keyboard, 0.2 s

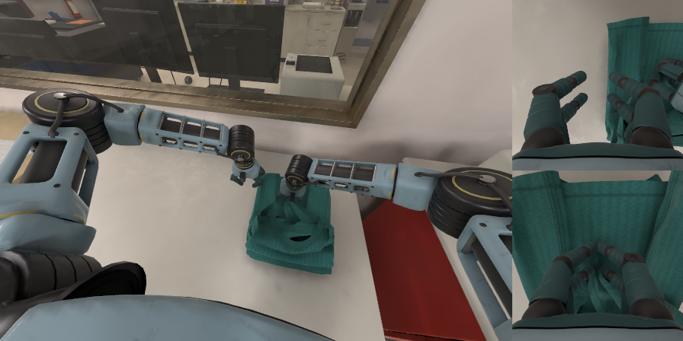R 130 576 355, 5 97 24, 98 0 -20, 0, tips 19 -5 132, 19 5 133, -19 8 130, -19 -9 130. L -26 489 367, 5 97 24, 98 0 -20, 30, tips 18 23 131, 19 -23 131, -19 -23 131, -19 23 131. Base. Head 15 50. Camera 659, 0 77 64, 100 0 0

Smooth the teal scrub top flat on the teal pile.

R> thumb 0 15 -15 index 0 -19 -27 middle 0 -20 -24 ring 0 20 -24
